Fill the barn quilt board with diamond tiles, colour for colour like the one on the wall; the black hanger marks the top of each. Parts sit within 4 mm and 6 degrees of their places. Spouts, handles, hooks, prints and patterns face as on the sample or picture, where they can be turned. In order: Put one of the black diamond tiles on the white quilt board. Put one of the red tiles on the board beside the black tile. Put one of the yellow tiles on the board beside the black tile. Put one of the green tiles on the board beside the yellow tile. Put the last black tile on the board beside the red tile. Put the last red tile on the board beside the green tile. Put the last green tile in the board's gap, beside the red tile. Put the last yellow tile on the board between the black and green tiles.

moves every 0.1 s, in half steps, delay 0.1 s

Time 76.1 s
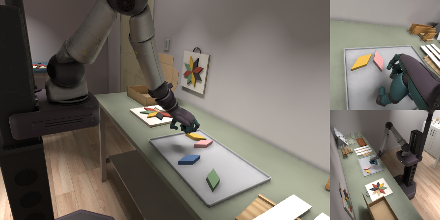C521 R527601445506596527598500479032t516514608i516580609m506544574r490541566l478539559e473483386

R554498364498528499500e469498464
R556500364499530498500
R557502362499530498500
R556506364501528498500
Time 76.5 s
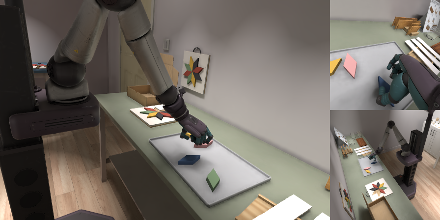C521 R537601423510596526593500464032t516514608i516580609m506544574r490541566l478539559e468482379

R556518366500528500500e499520475
R551530375500528500500e508534471
R540542399498526499500
R527546429498522499500
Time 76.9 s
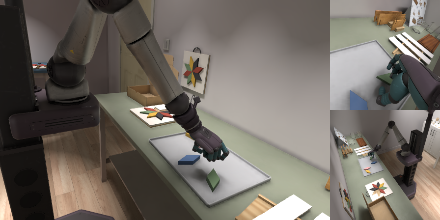C521 R546603402514596524586500449032t516514608i516580609m506544575r490541566l478539559e467485375

R515534463
R507518483
hold
R498500499
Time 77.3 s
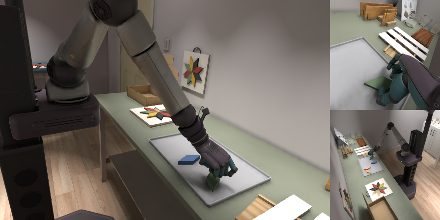C521 R550610392516596522581500442032t516514608i516580609m506544575r490541566l478539559e470490372

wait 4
R497498503
hold
R497498503
hold
